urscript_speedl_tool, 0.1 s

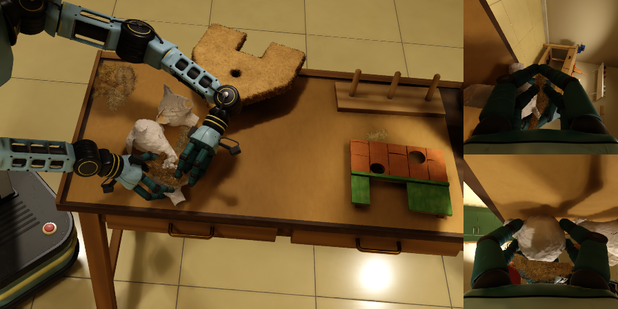R -89 1306 1021, 78 59 20, -25 0 97, 53, tips 19 -34 131, 19 35 131, -19 44 131, -19 -42 131. L -26 1254 996, -44 43 -79, -19 -90 -39, 0, tips 19 3 132, 19 -8 133, -19 -8 133, -19 9 133. Camera 1342, 5 76 65, 100 -7 0

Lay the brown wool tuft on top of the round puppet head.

speedl(in_tool([0.000, 0.000, 0.000, 0.00, 0.00, 0.00]), a=5) # right
rq_move(169) # right
set_thumb([0.000, 0.000, 0.000]) # right
set_index([0.000, 0.000, 0.000]) # right
set_middle([0.000, 0.000, 0.000]) # right
set_ring([0.000, 0.000, 0.000]) # right
speedl(in_tool([-0.006, -0.004, -0.008, 0.00, 0.00, 0.00]), a=5) # left
rq_move(255) # left
set_thumb([0.000, 0.000, 0.000]) # left
set_index([0.000, 0.000, 0.000]) # left
set_middle([0.000, 0.000, 0.000]) # left
set_ring([0.000, 0.000, 0.000]) # left
